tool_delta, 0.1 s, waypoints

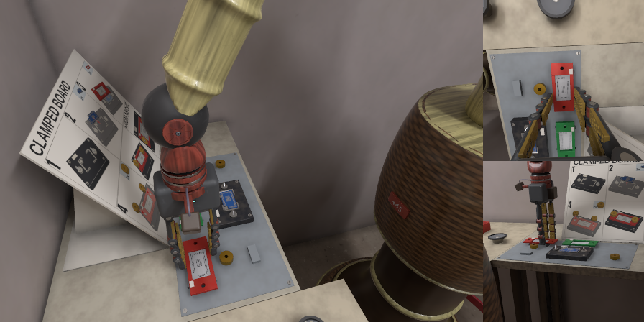R -83 463 318, 0 100 -1, -96 0 -26, 45. Camera 492, 0 63 78, 100 0 0

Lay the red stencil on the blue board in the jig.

R495497471500500500495
